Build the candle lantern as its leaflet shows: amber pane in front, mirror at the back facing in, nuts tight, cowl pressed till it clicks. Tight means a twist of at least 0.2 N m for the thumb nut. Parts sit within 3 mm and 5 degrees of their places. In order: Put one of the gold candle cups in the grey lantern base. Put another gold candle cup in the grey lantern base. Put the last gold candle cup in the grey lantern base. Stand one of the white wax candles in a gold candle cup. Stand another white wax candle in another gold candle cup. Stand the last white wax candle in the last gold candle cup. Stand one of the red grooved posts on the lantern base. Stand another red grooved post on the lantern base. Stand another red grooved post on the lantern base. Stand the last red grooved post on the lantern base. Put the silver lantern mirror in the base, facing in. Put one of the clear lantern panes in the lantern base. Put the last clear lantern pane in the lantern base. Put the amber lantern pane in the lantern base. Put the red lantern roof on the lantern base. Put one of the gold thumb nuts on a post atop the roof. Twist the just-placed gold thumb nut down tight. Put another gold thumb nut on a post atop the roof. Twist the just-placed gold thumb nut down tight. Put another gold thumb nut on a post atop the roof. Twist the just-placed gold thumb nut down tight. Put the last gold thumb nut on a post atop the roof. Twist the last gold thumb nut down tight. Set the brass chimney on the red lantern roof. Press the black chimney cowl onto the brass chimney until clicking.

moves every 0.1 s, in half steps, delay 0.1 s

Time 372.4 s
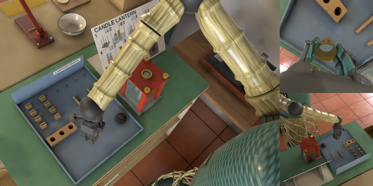C558 R488745344500600500539500592052e557609407

R524408527e564454532
R535412540e575454537
R545424552e583458541
R555440561e587466546
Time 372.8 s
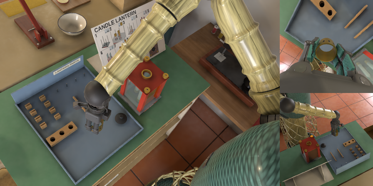C558 R494726351500600500539500592052e573599416

R561450569e591472547
R564458574500502500500e596480546
R566462574e598484545
R564462574e599488541
